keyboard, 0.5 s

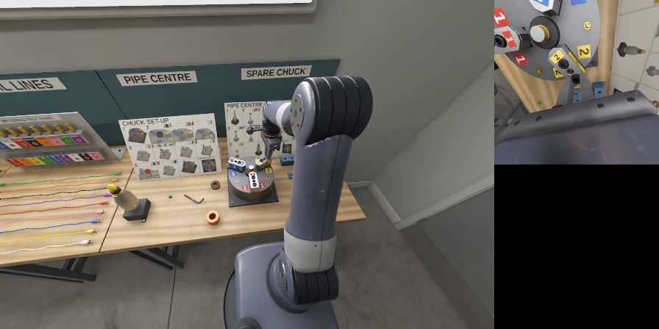R 95 546 514, 0 100 -1, -25 1 97, 15. Base. Head -5 50. Camera 699, 0 77 64, 100 0 0

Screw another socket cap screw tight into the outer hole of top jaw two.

> e60 x15
